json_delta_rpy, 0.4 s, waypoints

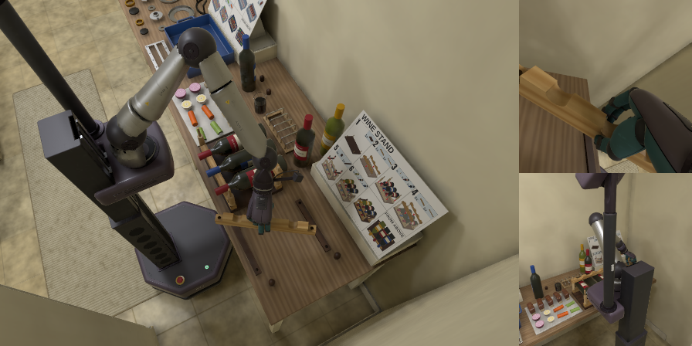R 341 -380 213, -2 -3 -100, -56 -83 3, 19, tips 14 29 124, 23 63 125, 6 63 125, -10 42 56, -22 42 51. Base. Camera 165 -731 1255, 20 44 -87, 89 -45 -2

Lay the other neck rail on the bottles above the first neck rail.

{"arm": {"position": {"x": -14.1, "y": 155.3, "z": 55.1}, "rotation": {"roll": -0.2, "pitch": 2.5, "yaw": -25.7}, "grip": 0.05, "thumb": {"thumb_x": 1.5, "thumb_y": 17.1, "thumb_z": -5.0}, "index": {"index_x": -0.3, "index_y": -8.2, "index_z": -2.2}, "middle": {"middle_x": -0.3, "middle_y": -8.3, "middle_z": -3.2}, "ring": {"ring_x": -0.5, "ring_y": -0.5, "ring_z": 0.6}, "little": {"little_x": 0.8, "little_y": -0.9, "little_z": 0.7}}, "base": {"forward": 0.0, "left": -0.1, "turn_left": 0.0}}
